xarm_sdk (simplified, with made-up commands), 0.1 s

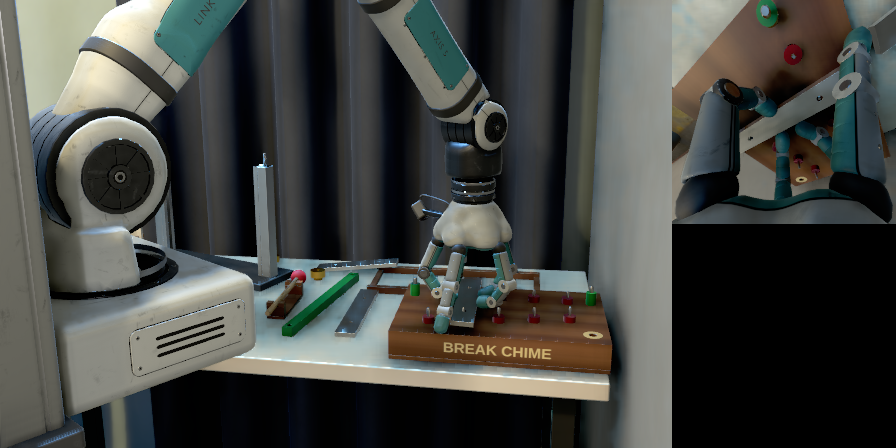R 586 -45 52, 0 0 -100, 55 -83 0, 30, tips 0 -26 133, 95 -31 143, 14 17 132, -14 17 132, -98 -32 141. Base. Camera -286 -704 448, 66 71 -25, 73 -69 -2
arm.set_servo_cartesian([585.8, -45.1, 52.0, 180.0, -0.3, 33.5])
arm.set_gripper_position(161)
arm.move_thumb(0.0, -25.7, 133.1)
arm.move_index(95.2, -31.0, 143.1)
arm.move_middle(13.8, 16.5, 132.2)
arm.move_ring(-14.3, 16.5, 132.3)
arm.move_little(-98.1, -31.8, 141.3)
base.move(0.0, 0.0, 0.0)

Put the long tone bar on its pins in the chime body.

arm.set_servo_cartesian([585.2, -44.2, 51.1, 179.9, -0.4, 33.5])
arm.set_gripper_position(81)
arm.move_thumb(0.0, -10.2, 121.6)
arm.move_index(100.0, -32.6, 140.0)
arm.move_middle(11.8, 6.0, 125.8)
arm.move_ring(-12.3, 7.5, 127.3)
arm.move_little(-100.1, -32.2, 140.3)
base.move(-0.1, -0.2, 0.0)
